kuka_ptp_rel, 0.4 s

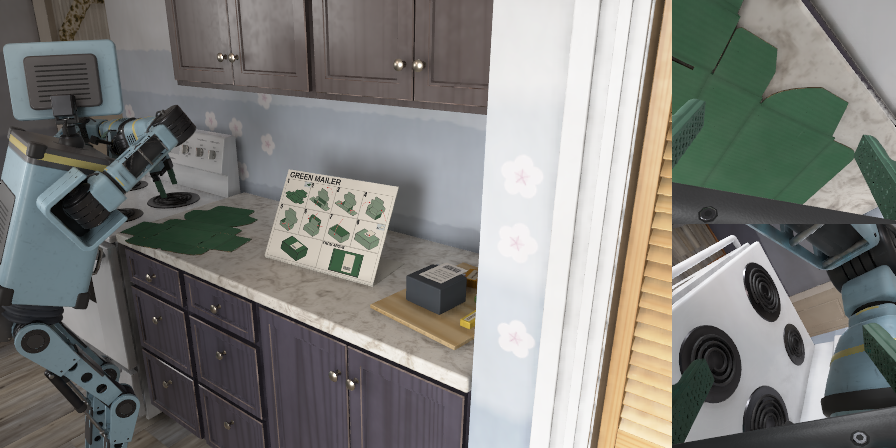R joints 144 -1 -98 112 24 -9 20, 257 272 306, -11 94 -31, 19 33 93, 110. L joints 138 58 -111 120 -90 78 18, 466 272 134, 23 0 -97, 66 73 16, 110. Torso joints 444. Base. Camera -292 -1869 765, 55 76 -35, 80 -60 -3

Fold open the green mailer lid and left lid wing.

R: PTP_REL {A1 1.63, A2 1.65, A3 -1.59, A4 -1.91, A5 -21.23, A6 23.20, A7 -11.73}
L: PTP_REL {A1 -0.10, A2 -0.04, A3 -0.06, A4 -0.06, A5 -0.04, A6 -0.07, A7 -0.01}
